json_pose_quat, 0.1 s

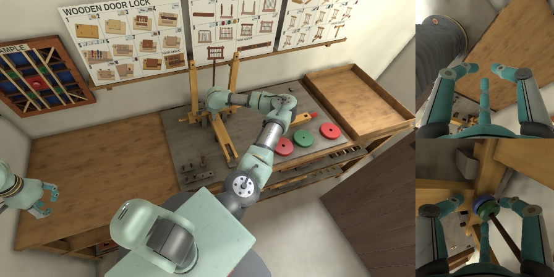R 490 -563 940, 40 -35 -85, 64 -55 53, 69, tips 0 -50 148, 33 19 147, -33 19 147. L 474 232 1074, 0 0 -100, 71 71 0, 27, tips 0 22 146, 19 -11 146, -19 -11 146. Base. Camera -39 -3 1780, 40 -40 -83, -69 -72 2
{"right": {"position": [0.490, -0.563, 0.940], "rotation": [0.251, 0.873, 0.402, 0.113], "gripper": 0.069, "thumb": [0.000, -0.050, 0.148], "index": [0.033, 0.019, 0.147], "middle": [-0.033, 0.019, 0.147]}, "left": {"position": [0.474, 0.232, 1.074], "rotation": [0.001, -0.382, -0.924, 0.000], "gripper": 0.027, "thumb": [0.000, 0.022, 0.146], "index": [0.019, -0.011, 0.146], "middle": [-0.019, -0.011, 0.146]}, "base": [0.000, 0.000, 0.000]}

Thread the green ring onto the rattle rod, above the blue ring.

{"right": {"position": [0.488, -0.563, 0.938], "rotation": [0.256, 0.872, 0.400, 0.114], "gripper": 0.065, "thumb": [0.000, -0.044, 0.148], "index": [0.033, 0.020, 0.147], "middle": [-0.034, 0.020, 0.146]}, "left": {"index": [0.018, -0.010, 0.146], "middle": [-0.018, -0.010, 0.146]}}
